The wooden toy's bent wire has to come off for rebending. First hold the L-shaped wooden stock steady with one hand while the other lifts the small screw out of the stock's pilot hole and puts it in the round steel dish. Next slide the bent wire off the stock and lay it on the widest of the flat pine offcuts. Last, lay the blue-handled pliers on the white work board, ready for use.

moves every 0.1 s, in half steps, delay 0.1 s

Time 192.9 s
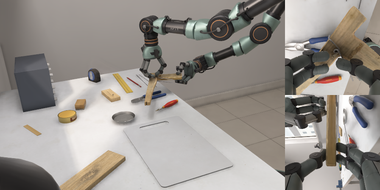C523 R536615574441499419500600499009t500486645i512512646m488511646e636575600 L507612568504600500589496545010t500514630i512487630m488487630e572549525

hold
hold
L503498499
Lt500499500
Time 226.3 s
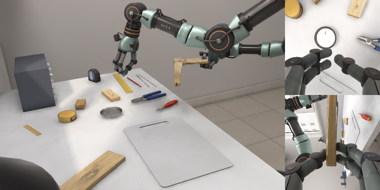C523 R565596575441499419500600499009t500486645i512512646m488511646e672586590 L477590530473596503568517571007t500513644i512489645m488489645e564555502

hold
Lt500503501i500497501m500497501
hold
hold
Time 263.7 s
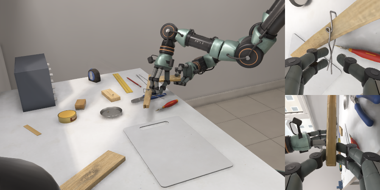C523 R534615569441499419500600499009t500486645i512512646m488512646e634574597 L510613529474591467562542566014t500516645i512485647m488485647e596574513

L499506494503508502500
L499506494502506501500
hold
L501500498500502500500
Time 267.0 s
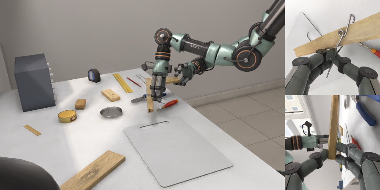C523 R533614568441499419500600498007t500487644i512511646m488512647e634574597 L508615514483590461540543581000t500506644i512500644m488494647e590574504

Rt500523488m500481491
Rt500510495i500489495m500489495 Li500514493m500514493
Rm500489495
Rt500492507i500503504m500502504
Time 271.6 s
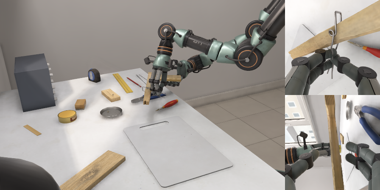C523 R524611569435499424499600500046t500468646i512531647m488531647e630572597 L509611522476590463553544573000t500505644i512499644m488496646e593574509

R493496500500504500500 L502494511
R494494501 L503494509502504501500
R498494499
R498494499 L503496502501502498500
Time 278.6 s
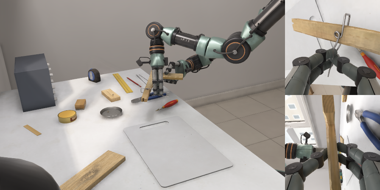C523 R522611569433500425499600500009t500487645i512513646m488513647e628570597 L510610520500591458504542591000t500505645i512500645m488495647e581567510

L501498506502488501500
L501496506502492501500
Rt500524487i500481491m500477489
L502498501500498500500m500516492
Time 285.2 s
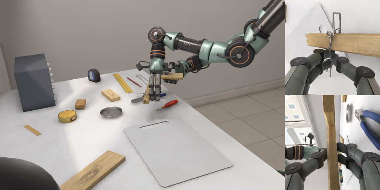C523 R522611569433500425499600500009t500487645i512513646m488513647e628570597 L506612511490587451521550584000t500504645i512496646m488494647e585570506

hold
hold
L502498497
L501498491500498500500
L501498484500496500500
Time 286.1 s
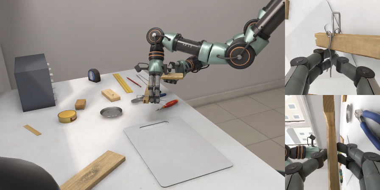C523 R522611569433500425499600500009t500487645i512513646m488513647e628570597 L506612505492587452516549586000t500504645i512496646m488494647e583571502

L502498487500496500500
L502498494
hold
hold
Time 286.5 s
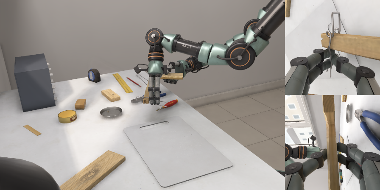C523 R522611569433500425499600500009t500487645i512513646m488513647e628570597 L506612503493587452515549586000t500504645i512496646m488494647e583571500

L502496494
L500498486
L500498476
L498498467
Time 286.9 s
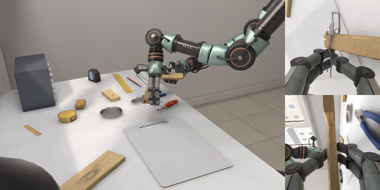C523 R522611569433500425499600500009t500487645i512513646m488513647e628570597 L505612501493587451515549586000t500504645i512496646m488494647e583571498

L497498462t500493497m500508496
L497498462
L499498470
L500496478
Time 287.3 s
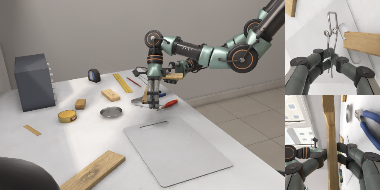C523 R522611569433500425499600500009t500487645i512513646m488513647e628570597 L505612493493587451515549586000t500504645i512495646m488495646e582572493

hold
L502498497
Rt500524488i500480490
hold
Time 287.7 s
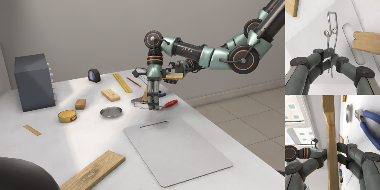C523 R522611569433500425499600500009t500487645i512513646m488513647e628570597 L504612492493587452515549586000t500504645i512495646m488495646e582572492

L501496498
L497496493500504500500
L493498488500510500500
L487498477499518502500
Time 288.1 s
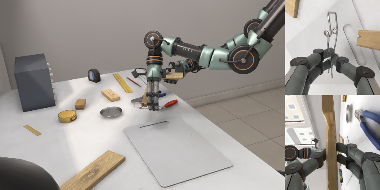C523 R522611569433500425499600500009t500486646i512512646m488513647e628570597 L503612491492587452518549585000t500504645i512495646m488495646e582572490

L481498468499526502500
L475500459498534503500
L472500452496538502500
L470500448496542502500
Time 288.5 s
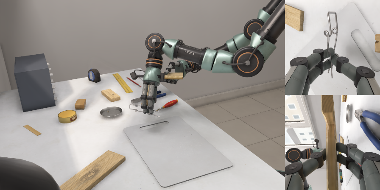C523 R522611569433500425499600500009t500486646i512512646m488513647e628570597 L498613483480586453535551579000t500504645i512495646m488495646e584573482

L468498447498542503500
Ri500482491 L468500447498542503500
L469500450498540503500
L469500450498540503500
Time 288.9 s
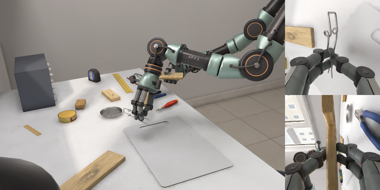C523 R522611569433500425499600500009t500486646i512512645m488513647e628570597 L490613472466585460556553564000t500504645i512495646m488495646e586573469

L468498447498540503500
L470498448498540503500
L470500448498540503500
L469498450498540503500
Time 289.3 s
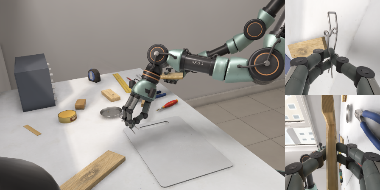C523 R522611569433500425499600500009t500486646i512512645m488513647e628570597 L483614461454584470571555544000t500504645i512495646m488495646e587568455

L467498449498540503500
L467498449498542503500
L468500447498542503500
L468500447498542503500
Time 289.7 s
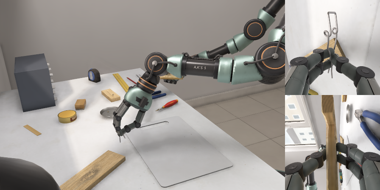C523 R522611569433500425499600500009t500486646i512512645m488513647e628570597 L476614450445582484580557520000t500504645i512495646m488495646e586562444

L468498447498540503500
L467498446498540503500
L467498449498540503500
L469498450498540503500m500506498
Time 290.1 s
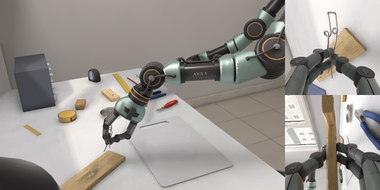C523 R522611569433500425499600500009t500486646i512512645m488513647e628570597 L468615439442581499581558496000t500504645i512495646m488495646e581555441

L471496454497538505500
L475498459497532505500
L481498468498526503500
L491496484499516502500
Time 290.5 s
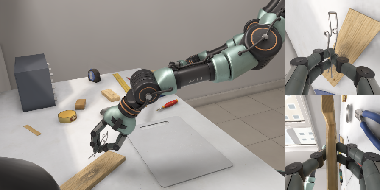C523 R522611569433500425499600501009t500486646i512512645m488513647e628570597 L462615430441580512576560477000t500504645i512495646m488495647e571548445

hold
hold
hold
hold
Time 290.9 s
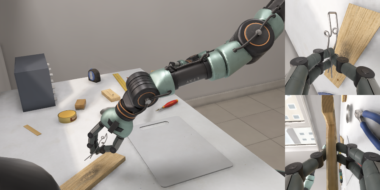C523 R522611569433500425499600500009t500486646i512512645m488513647e628570597 L462615430441580513576560475000t500504645i512495646m488495647e570547445

hold
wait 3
R504500501e498504499 L505500503
R504512501e498516499 L505512503e498516503
R503526499e497528501 L504526501e495528504
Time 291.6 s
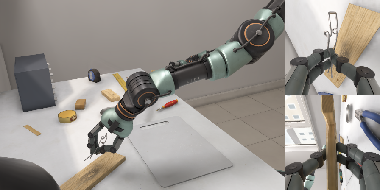C523 R522612569433500425499600501009t500486646i512512645m488513647e628572597 L462616430441580513576560475000t500504645i512495646m488495647e570549445

R502530501e497532501 L504530501e495532504
R502520501e497522501 L502518501e496522502
hold
hold
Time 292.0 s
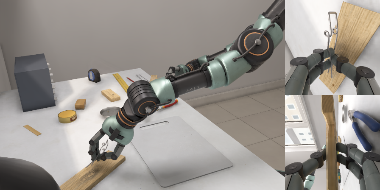C523 R522618569433500425499600500009t500486646i512512645m488513647e628577597 L461621430441580513576560475000t500504645i512495646m488495647e570554445

hold
hold
Rt500525487i500482492
L503500502
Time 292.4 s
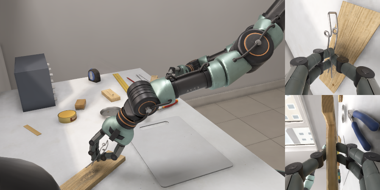C523 R522618569433500425499600500009t500486646i512512645m488513647e628577597 L462621430441580513576560475000t500504645i512495646m488495647e570554445

L505506503501500503500
L505514503502500504500
L506520502504500505500
L504518501503500507500
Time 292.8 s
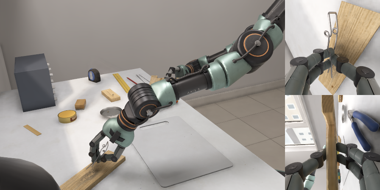C523 R522618569433500425499600500009t500487646i512512646m488513647e628577597 L462624430440578514575562475000t500504645i512495646m488495647e569554447

L504514501
L504510501
L503504502
hold
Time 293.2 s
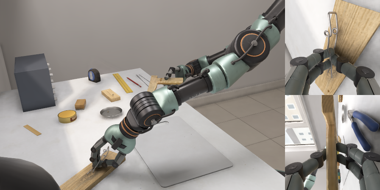C523 R522618569433500425499600500009t500487646i512512646m488513647e628577597 L462627430438577515573564476000t500504645i512495646m488495647e568554448

hold
hold
Lt500496498i500503498m500504498
L504492501t500499500i500501500m500501500
L504490501t500502500i500499500m500499500
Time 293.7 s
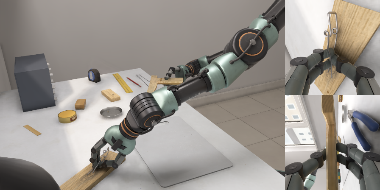C523 R522618569433500425499600500009t500487646i512512646m488513647e628577597 L462627430438577515573564476000t500504645i512495646m488494647e568554448

L506490502t500503500i500497500m500497500
L508490503t500504500i500496500m500496500
L509490501t500508500i500493500m500492500
L511490498t500516500i500485500m500486500
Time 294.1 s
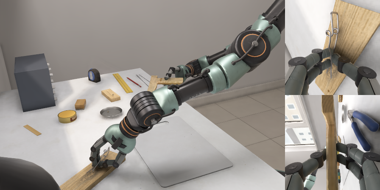C523 R522618569433500425499600500009t500487646i512512646m488513647e628577597 L462626430438577515573564476000t500507645i512492646m488491647e570555447

L512490496t500521500i500480500m500481500
L514488497t500518500i500484500
L516490499t500515500i500491500
L517486497t500513501
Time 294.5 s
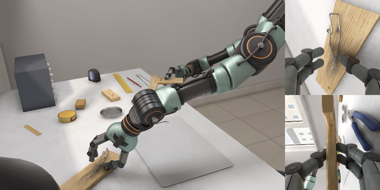C523 R522618569433500425499600500009t500487646i512512646m488513647e628577597 L464624430438577515573564476033t500524644i512473646m488473647e574556443

L517480497t500511501
L515470496t500508501
L514462497t500502500
L513464499t500496500
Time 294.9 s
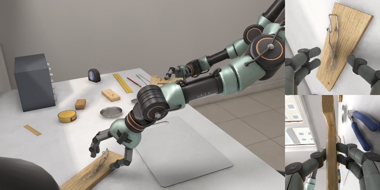C523 R522618569433500425499600500009t500487646i512512646m488513647e628577597 L466620429438577515573564476047t500535645i512472646m488471647e579556437

L509474501t500495500
L506484502t500495500
hold
hold
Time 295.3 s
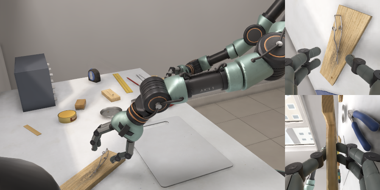C523 R522618569433500425499600500009t500487646i512512646m488513647e628577597 L468616429438577515573564476042t500531645i512472646m488471647e581555434

Rt500526486i500483493m500478490 L502496501
L503496502t500503500i500496500m500497499
L507494512500498500500
L510492524499498497500m500497500
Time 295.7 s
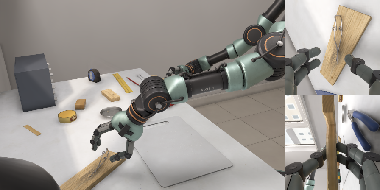C523 R522618569433500425499600500009t500487646i512513646m488513647e628577597 L468616429438577515573564476045t500532645i512469646m488469646e582555434

L517488546499500494500
L522486566500500493500
L527484584500498490500
L531482596499498487500
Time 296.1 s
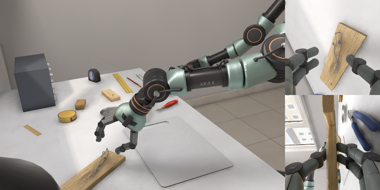C523 R522618569433500425499600500009t500487646i512513646m488513647e628577597 L472614442442580514577560477048t500533645i512468646m488468647e585557433

L533482600499498487500
L534482603499498487500
L534482603499498487500
L533480605499498487500
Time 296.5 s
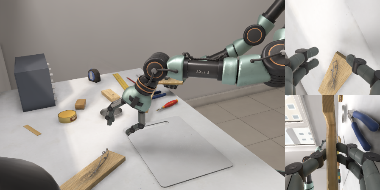C523 R522618569433500425499600500009t500487646i512513646m488513647e628577597 L478611463449585512582552478048t500533645i512468646m488468647e586562437

L534480603499498487500
L532482602499498487500
L533484605499498484500
L533486605499498484500
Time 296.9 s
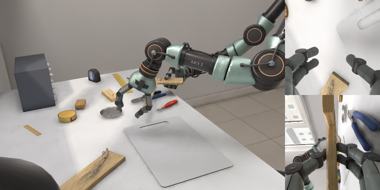C523 R522618569433500425499600500009t500487646i512513646m488513647e628577597 L485608484458590510587544479048t500533645i512468646m488468647e583571452

L533490605498498482500
L533492605498496482500
L534494606497496479500
L534496603497496479500
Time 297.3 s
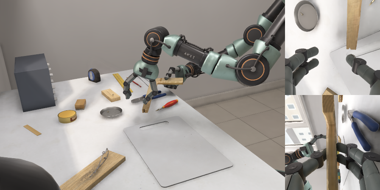C523 R522618569433500425499600500009t500487646i512513646m488513647e628577597 L491607506470595508593531480048t500533645i512468646m488468647e580576474

L532496602497496479500
L533496605497496479500
L534498606497496479500
L533498605497496479500
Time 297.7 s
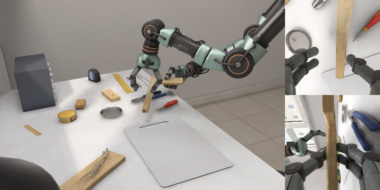C523 R522618569433500425499600500009t500487646i512513646m488513647e628577597 L498607527484599506597516483048t500533645i512468646m488468647e577574495

L530498601499496480500
L529496592498498482500
L526496579499498484500
L522496564499498487500
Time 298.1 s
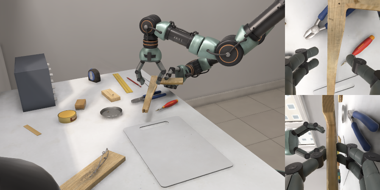C523 R522618569433500425499600500009t500487646i512513646m488513647e628577597 L504607547498600504599503485048t500533645i512468646m488468647e575568511

L512498535
hold
hold
hold
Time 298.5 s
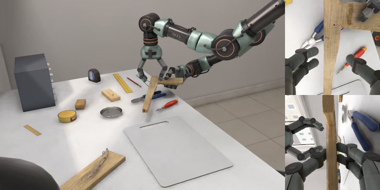C523 R522618569433500425499600500009t500487646i512513646m488513647e628577597 L505607551501600504599500485048t500533645i512468646m488468647e575566515

L503498499
L503498499
hold
L501500498
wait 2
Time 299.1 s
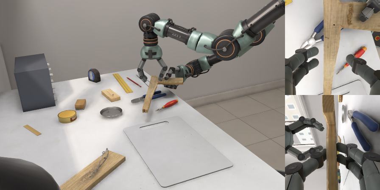C523 R522618569433500425499600500009t500487646i512513646m488513647e628577597 L505607551501600504599500485048t500533645i512468646m488468647e575566514

hold
L503504499
L503512499
L502526501497500501500
L500536500
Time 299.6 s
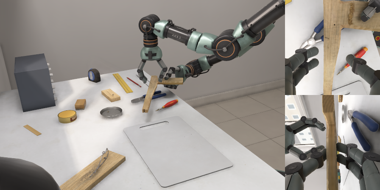C523 R522618569433500425499600500009t500487646i512513646m488513647e628577597 L505609551501600504599500485048t500533645i512468646m488468647e575566514

L501538503
L500530500
L502516501499500502500
hold
